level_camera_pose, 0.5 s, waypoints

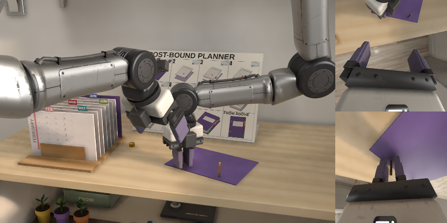R 35 404 861, 0 100 0, 92 0 40, 18. L -17 258 717, 30 85 44, 82 0 -57, 94. Base. Camera 1184, 0 29 96, 100 1 0
R509601465500600500592500540018 L496564429530585544582500443094 B500500500

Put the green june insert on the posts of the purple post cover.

R505583469491599507588505547013
